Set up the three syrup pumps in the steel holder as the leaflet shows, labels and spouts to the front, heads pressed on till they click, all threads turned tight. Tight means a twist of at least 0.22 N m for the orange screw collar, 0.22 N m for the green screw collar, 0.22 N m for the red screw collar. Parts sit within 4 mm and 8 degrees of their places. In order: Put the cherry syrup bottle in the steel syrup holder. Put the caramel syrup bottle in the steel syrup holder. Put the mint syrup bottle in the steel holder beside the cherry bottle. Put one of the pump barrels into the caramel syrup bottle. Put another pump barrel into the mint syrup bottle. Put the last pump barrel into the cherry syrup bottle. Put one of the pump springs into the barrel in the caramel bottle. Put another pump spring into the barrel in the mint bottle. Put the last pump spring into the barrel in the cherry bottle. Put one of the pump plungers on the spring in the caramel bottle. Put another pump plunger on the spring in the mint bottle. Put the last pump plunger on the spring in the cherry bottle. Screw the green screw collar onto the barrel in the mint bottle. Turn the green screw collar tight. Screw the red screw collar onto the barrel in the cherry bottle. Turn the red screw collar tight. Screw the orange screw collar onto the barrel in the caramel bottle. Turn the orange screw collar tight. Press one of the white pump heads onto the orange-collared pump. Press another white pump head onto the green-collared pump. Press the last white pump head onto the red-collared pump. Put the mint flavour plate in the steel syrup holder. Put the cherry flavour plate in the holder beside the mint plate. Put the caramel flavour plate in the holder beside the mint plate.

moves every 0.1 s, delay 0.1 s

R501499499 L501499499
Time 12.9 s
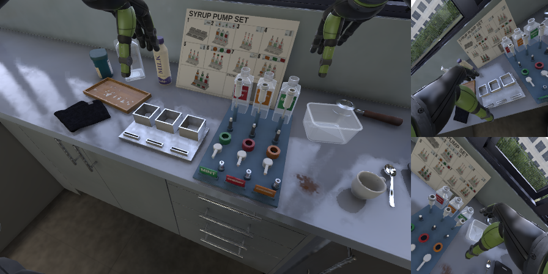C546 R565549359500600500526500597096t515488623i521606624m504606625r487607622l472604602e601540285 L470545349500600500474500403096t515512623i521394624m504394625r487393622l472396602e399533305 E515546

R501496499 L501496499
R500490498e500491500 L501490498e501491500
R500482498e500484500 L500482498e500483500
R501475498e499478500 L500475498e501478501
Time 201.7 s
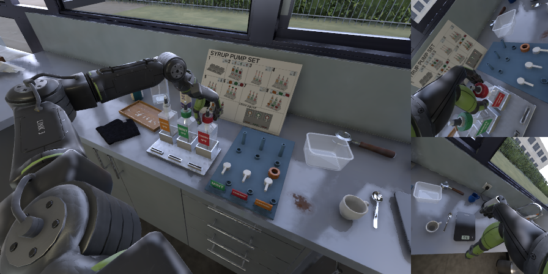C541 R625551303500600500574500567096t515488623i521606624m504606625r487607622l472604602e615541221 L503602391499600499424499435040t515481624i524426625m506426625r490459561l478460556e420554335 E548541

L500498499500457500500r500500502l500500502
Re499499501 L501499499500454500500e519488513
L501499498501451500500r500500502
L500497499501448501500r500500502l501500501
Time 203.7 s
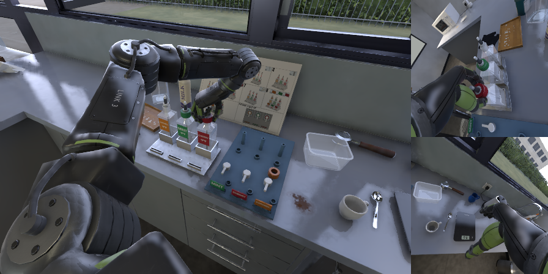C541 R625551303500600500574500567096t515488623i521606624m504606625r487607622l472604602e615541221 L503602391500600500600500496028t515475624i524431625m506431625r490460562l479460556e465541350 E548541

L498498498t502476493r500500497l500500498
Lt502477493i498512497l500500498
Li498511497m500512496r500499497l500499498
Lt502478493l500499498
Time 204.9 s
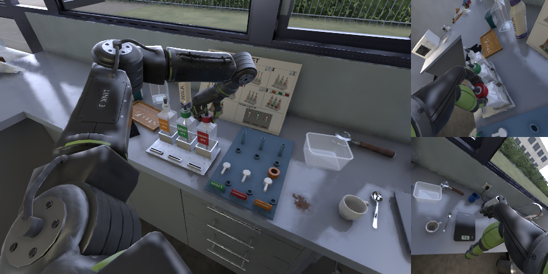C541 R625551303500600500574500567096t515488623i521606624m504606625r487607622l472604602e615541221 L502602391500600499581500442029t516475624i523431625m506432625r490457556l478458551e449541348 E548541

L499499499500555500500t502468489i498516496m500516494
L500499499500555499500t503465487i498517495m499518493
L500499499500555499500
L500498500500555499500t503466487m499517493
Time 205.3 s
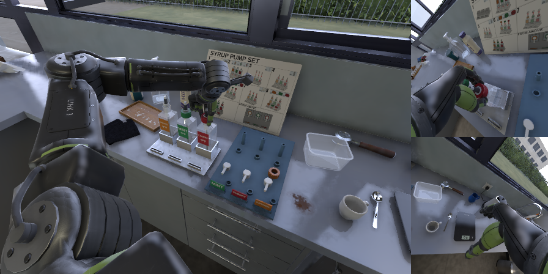C541 R625551303500600500574500567096t515488623i521606624m504606625r487607622l472604602e615541221 L502602391499600499513499401028t516475624i524431625m506432625r490457556l478458551e429548341 E548541

L500498500500551499500t502467487
L500498500500547499500t502468488i498516495m500516494
L500499499500544499500t502469489m500515494
L500499499500542499500
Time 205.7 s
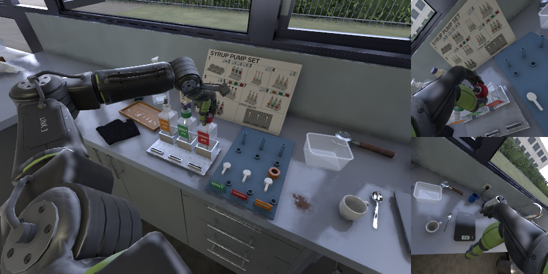C541 R625551303500600500574500567096t515488623i521606624m504606625r487607622l472604602e615541221 L502602391499600500442499418028t516475624i524431625m505432625r490457556l478458551e420553335 E548541

L500498500500541499500t501471490i498514496m501514495
L500498500499542499500t501472490
L500498500499542500500t501474491i498513496m500513495
L500497499500531499500t500487497i499506499m500507498
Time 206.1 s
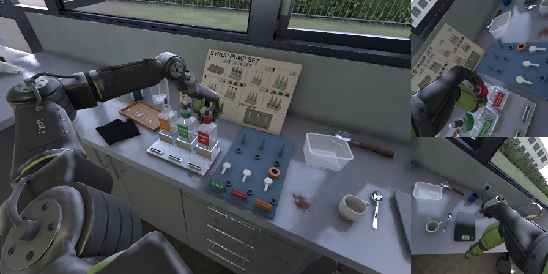C541 R625551303500600500574500567096t515488623i521606624m504606625r487607622l472604602e615541221 L502602392499600499406499467029t516475624i524431625m506432626r490457556l478458551e423552337 E548541

Lt500501500i500499500m499500500
L500498498500500500500t500502500i500498500m500498500
L500498498500493500500t500504500i500496500m499496500
L500498498500482500500t500505500i500495500m500495500r500502502l500501502
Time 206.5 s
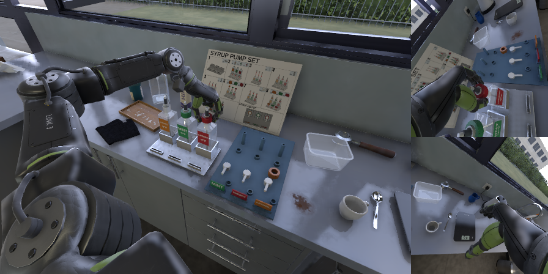C541 R625551303500600500574500567096t515488623i521606624m504606625r487607622l472604602e615541220 L502602392500600499401499483034t516478625i523429625m505430626r490457556l478458551e424552338 E548541

L499499498500469501500t499504500r500501504
L499499498501460501500t499501500i500499500r500502507l501502506
L500498498501458500500i500501500m501500500l501501503
L500498498500459499500r500500504l501502504
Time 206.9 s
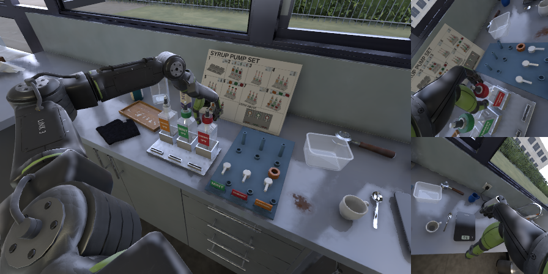C541 R625551303500600500574500567096t515488623i521606624m504606625r487607622l472604602e615541221 L502602392499600500420499440041t515482625i523425625m505426626r490459561l478460555e420554335 E548541

L500499499500458500500t500499500m501501499r500500502l501501503
L500499499500455500500r500500502
Re499500502 L501498498501452500500l500500502e524485515
L501498498501449501500r500500502
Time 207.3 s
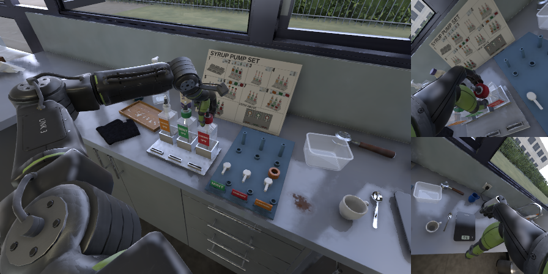C541 R625551303500600500574500567096t515488623i521606624m504606625r487607622l472604602e615541221 L502602391500600499472499404039t515481625i523426625m507427625r490459564l479461558e425551338 E548541

L500496499501447501500r500501501
L500499498500446501500r500501501
L500498498500446501500e549482517
L500498498500446501500
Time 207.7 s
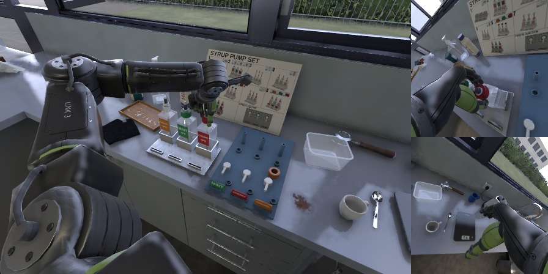C541 R625551303500600500574500567096t515488623i521606624m504606625r487607622l472604602e615541221 L502601391500600500547500412039t515481625i523426625m507427625r490460566l479461559e443543346 E548541

L500498498500445500500
L501499497499445500500
L501498497499451500500t500495500i500507500m500506500e541498505
L500498497500466501500i500510500m500510500
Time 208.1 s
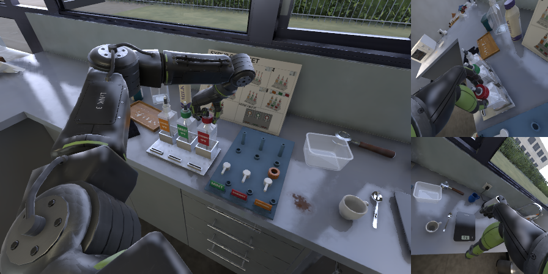C541 R625551303500600500574500567096t515488623i521606624m504606625r487607622l472604602e615541221 L502602391500600500596500472039t515480625i523426625m507427625r490460566l479461559e461542350 E548541

L500497498500483500500t500495500i500505500m500504500
L500498498500494500500t500498500i500501500m499500500
Lt502482496i499505498m499505498r500500498l500500499
Lt503470490i498513496m499513495r500500497l501500497
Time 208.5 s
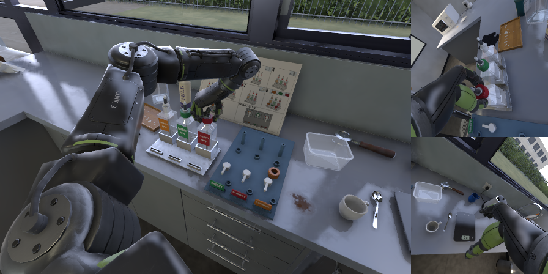C541 R625551303500600500574500567096t515488623i521606624m504606625r487607622l472604602e615541221 L502601391499600500600501496032t515478625i524431626m506431625r490460566l479461559e464542350 E548541

Lt504463486i498518494m500517493r500500497
Li498519494r500500497l501499497
L499499498500502500500i497520493m499519492r500500497l501500498
L499499498500509500500i497520494r500500497l500500498
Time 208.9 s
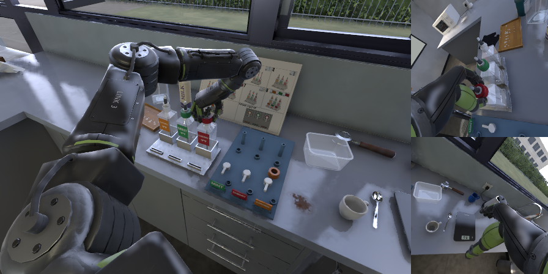C541 R625551303500600500574500567096t515488623i521606624m504606625r487607622l472604602e615541221 L502602391499600500600501495028t515475624i525432625m507431625r490460562l479460556e464542350 E548541

L499499498500519500500t504467487i497519494m499518493r500500497l500500498
L499499499500535500500t504468488i498518495m501516494l500500498e478495497
L499499499500548500500t503470489i497516495m501514494r500499497l500499498
L499499499500554500500t502471490m500514495l500499498
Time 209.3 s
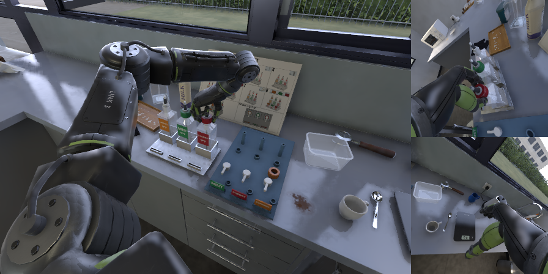C541 R625551303500600500574500567096t515488623i521606624m504606625r487607622l472604602e615541221 L502602391499600500591501458028t516475624i524432625m506432625r490460559l479461553e454541349 E548541

L499499499500555500500t502473491i498515496m499513495
L499499499499555500500r500499499l500499499e453510486
L499499499499556500500t502474492i498514496
L500499499500555499500t501475492m500512496r499499499l500499499
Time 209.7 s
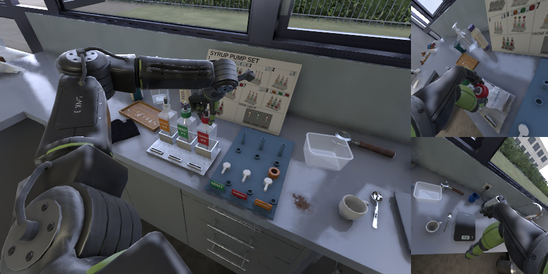C541 R625551303500600500574500567096t515488623i521606624m504606625r487607622l472604602e615541221 L502601391499600499531500405028t516475624i524432626m506432625r490459557l478459551e434545343 E548541

L500499499500554499500r499499499
L499499499500551499500
L499499500500547499500
L500499500500544499500t501473491i498515495m500513495r500499500
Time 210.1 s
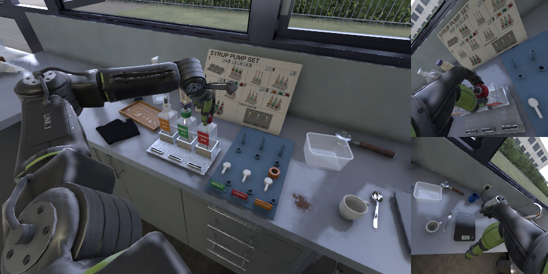C541 R625551303500600500574500567096t515488623i521606624m504606625r487607622l472604602e615541221 L502601391499600500455499411029t516475624i523432626m506432625r490458556l478458551e421553336 E548541

L500499499500542499500
L500499499499542499500
L499499500499541500500t501472491i498516496m500514495
L500499500499541500500t500474491i499515496m500513495e518489512
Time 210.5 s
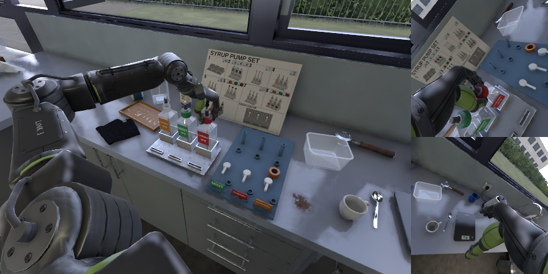C541 R625551303500600500574500567096t515488623i521606624m504606625r487607622l472604602e615541221 L502601392499600500411499454028t516475624i523432625m506432625r490457556l478458551e421553336 E548541

L501498499499530499500t500488497i499507498m500506498
Lt500501500i500499500m500499500
L499498498500499500500t500502500i499497500m500497500
L499498498500491500500t500504500i500495500m500495500
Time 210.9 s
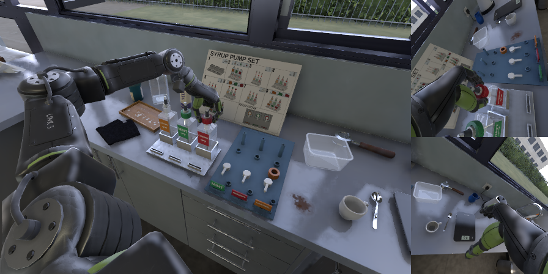C541 R625552303500600500574500567096t515488623i521606624m504606625r487607622l472604602e615541220 L502602392500600500401500486032t516477624i524431625m506431625r490457556l478458551e424551338 E548541

L499499498500480500500t500504500i500495500m500495500r500502502l500501501
L500499499500468500500t499503500r500501504l501502506
L500498498500460500500t499501500i500499500l500501504
L500498498500459500500i500501500m501500500r500501506l500501503
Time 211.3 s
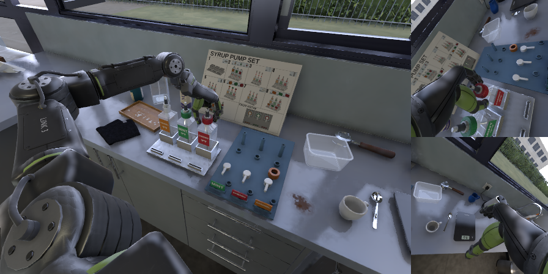C541 R625551303500600500574500567096t515488623i521606624m504606625r487607622l472604602e615541221 L502602392499600499412499452041t516481624i523425625m506426625r490459559l478460554e420554335 E548541

L500498498501458500500t500499500l500500502
L500498499501457501500r500501505
L500498499500455500500r500500502
L500498498500452500500r500500502l500500502
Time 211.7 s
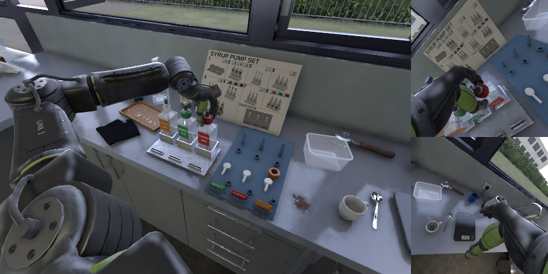C541 R625551303500600500574500567096t515488623i521606624m504606625r487607622l472604602e615541221 L502602392499600500456499410039t515480624i523426625m507426625r490460565l478460557e423553337 E548541

L500499498500449501500e534482519
L501498498500447501500
L500497499501446501500l501500501
L500499498500446501500e550482517
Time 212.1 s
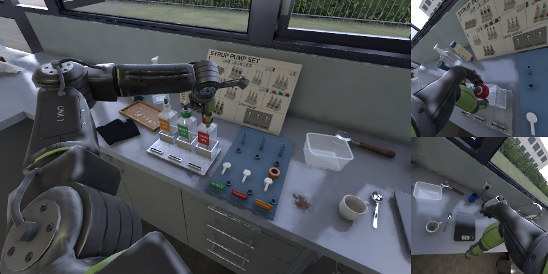C541 R625551303500600500574500567096t515488623i521606624m504606625r487607622l472604602e615541221 L502601391500600500530500405039t515480624i523426625m507426625r490460566l478460558e438545345 E548541

L500498498500445501500
L500497498500445501500l500501501
L501499497499446501500e548497508
L501499497499451500500t500495500i500505500m500508500
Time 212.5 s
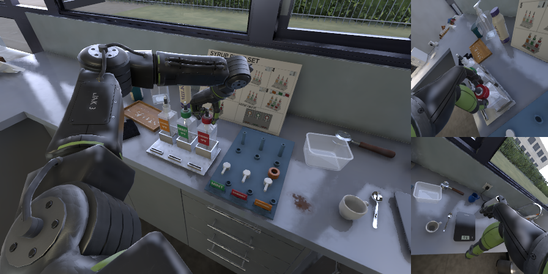C541 R625551303500600500574500567096t515488623i521606624m504606625r487607622l472604602e615541221 L502602391500600500590500456039t515480624i523426625m507426625r490460566l479461559e458542350 E548541

L501498497500468500500m500510500
L500498498500485500500t500495500i500505500m500505500e513498500
L499498498500495500500t500498500i500501500
Lt502483496i499507498m499507497r500500498l501499498
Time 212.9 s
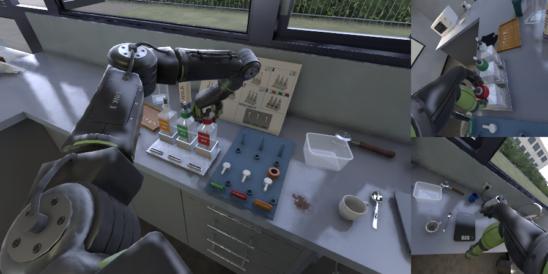C541 R625551303500600500574500567096t515488623i521606624m504606625r487607622l472604602e615541221 L502602391500600500600500495032t515478625i524431626m507431626r490460566l478461560e464541350 E548541

Lt503470490i498513496m499514494r500500497
Lt504463485i498517494m499518492l501500497
Lt504465486r500500497l501500497
L500498498500502500500t505465486i498519494m499519492r500500497
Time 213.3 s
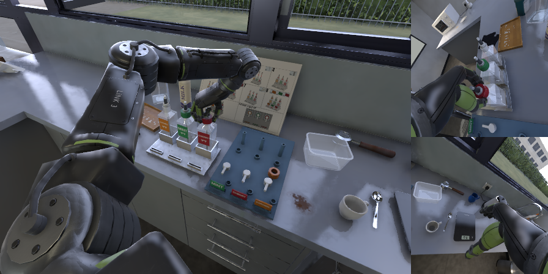C541 R625551303500600500574500567096t515488623i521606624m504606625r487607622l472604602e615541221 L502602391500600500600500495028t515475624i524431625m506432625r490460564l479461557e464541350 E548541

L500498498500509500500r500500497l500500498
L499498499500520500500t504466487i498518495r500500497l500500498
L498498499500536500500t503468488m500517493l500500498
L499499499500549500500t501475492i498513497m500513495r500499497l500499498e466498495
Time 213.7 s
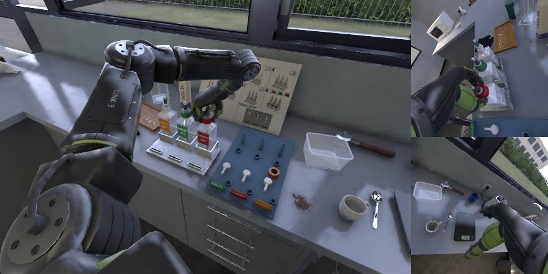C541 R625551303500600500574500567096t515488623i521606624m504606625r487607622l472604602e615541221 L502602391500600500597500474028t516475624i524431625m505433625r490460560l479461554e458541349 E548541

L499499498500555500500t501478494i498512497m500512496l500499498
L499499498500556500500t501476493r500499498l500499498
L499499499500556500500t501474492i498514496m500513495r500499498
L500499500500555500500t501473491m500513495l500499499e454514483
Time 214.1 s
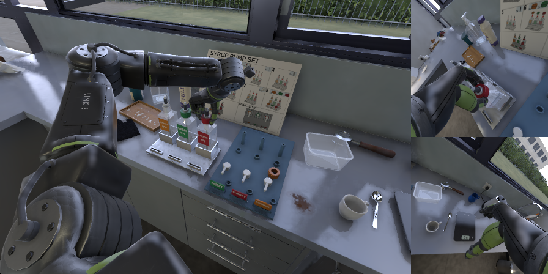C541 R625551303500600500574500567096t515488623i521606624m504606625r487607622l472604602e615541221 L502602391499600499548500412029t516476624i524431625m506433625r490459557l478459552e438544345 E548541

L500499499500555499500t501471490i498515496m500514494r499499499
L500499499500555499500t501470490m500515494r499498499
L499499499500550499500t501469489i498516495
L499499500500547499500
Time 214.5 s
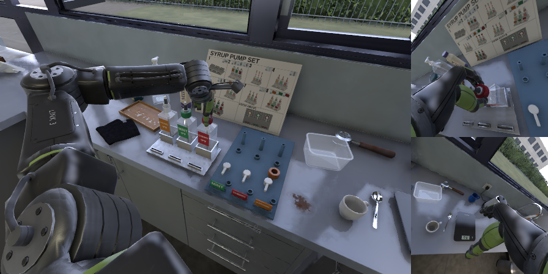C541 R625551303500600500574500567096t515488623i521606624m504606625r487607622l472604602e615541221 L502602391499600500469499405028t516476624i524431625m506433625r490458556l478458551e422552337 E548541

L500499500500544499500t501470489
L500499500499542499500
L500498499499541500500
L500498499499541500500
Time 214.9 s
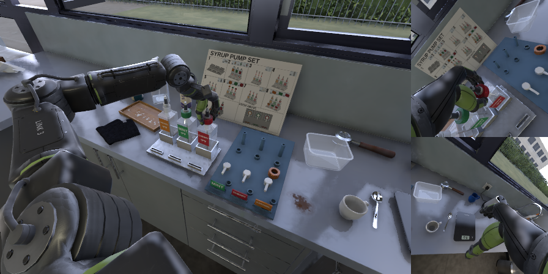C541 R625551303500600500574500567096t515488623i521606624m504606625r487607622l472604602e615541221 L502602392499600500418499443028t516476624i524432625m506433625r490457556l478458551e421553335 E548541

L500498499500540499500t500474491i498513496m500513495
L500498499500528499500t500489498i499505499m500505499
Lt500501500i500499500m500499500
L500498498500498500500t500503500i500497500m500497500
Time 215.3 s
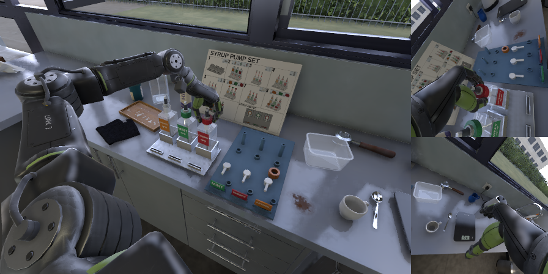C541 R625551303500600500574500567096t515488623i521606624m504606625r487607622l472604602e615541220 L503602392500600500401500486030t516477624i524431625m506432626r490457556l478458551e425551338 E548541

L499498498500491500500t500504500i500495500m500495500
L499498498500479500500t499504500i500495500m500494500r500501504l500501503
L499498499500466500500t499502500i500497500m500496500
L500498498500460500500i499500500r500502507l501502506
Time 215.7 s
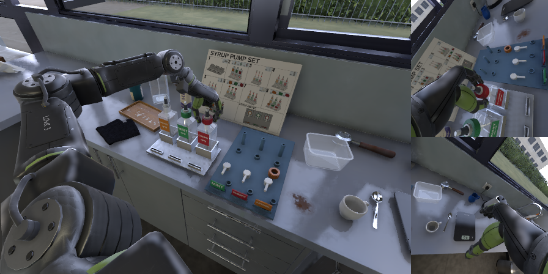C541 R625551303500600500574500567096t515488623i521606624m504606625r487607622l472604602e615541221 L502602392499600499407499464040t516481625i524426625m506426626r490458558l478459552e421553336 E548541

L500498498501459500500i500501500r500500504
L500499498501459500500t500499500m500501500r500499503l500500503
L500499498500457500500r500500502l500500502
L500498499500454500500
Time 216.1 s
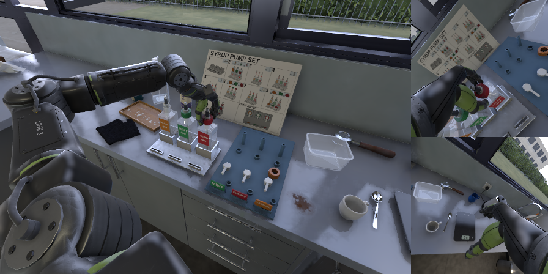C541 R625551303500600500574500567096t515488623i521606624m504606625r487607622l472604602e615541221 L502602391500600500444500417040t515481624i524426625m506426626r490458563l478460557e421553336 E548541

L500498499500452501500e527485516
L500499498500449501500r500501501l501500501
L501497498501446501500
L501499498500446501500r500500501e549480520
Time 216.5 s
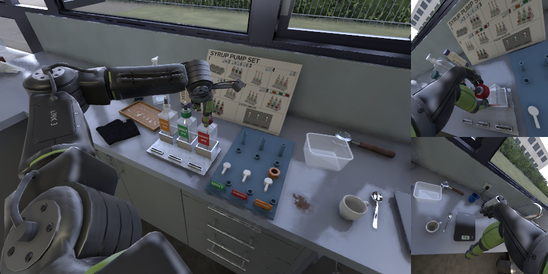C541 R625551303500600500574500567096t515488623i521606624m504606625r487607622l472604602e615541221 L502602391500600500513500401039t515480624i524426625m506427626r490459565l479461559e434547343 E548541

L500498498500446501500r500500501
L500497498500446501500
L500499497500446501500e548494510
L500499497500446500500
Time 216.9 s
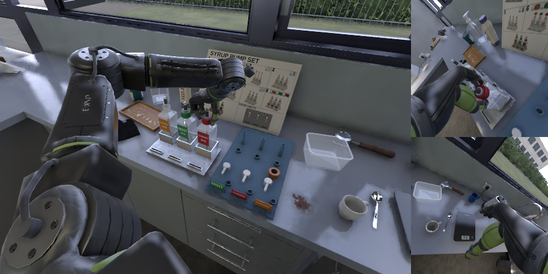C541 R625551303500600500574500567096t515488623i521606624m504606625r487607622l472604602e615541221 L502602391500600500580500440039t515480624i524426625m506427626r490459566l479461559e454542349 E548541

L501498498500453500500t500495500i500509500m500505500e538498504
L501498498499470500500i500510500
L500498498500486500500t500495500i500505500m500506500
L499498498500495500500t500500499i499499500m500506500
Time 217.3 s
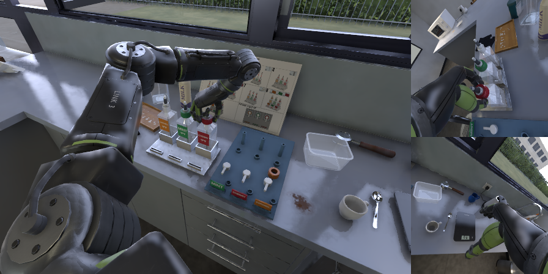C541 R625551303500600500574500567096t515488623i521606624m504606625r487607622l472604602e615541221 L502602391500600500600500494032t515479625i524432626m506431626r490460566l479461559e463542350 E548541

Lt501488497i499507498m500505498
Lt502475493i498514496m500510495r500500497l500500498
Lt503471492i498515496m500511495
Lt503473492r500500497l501500497
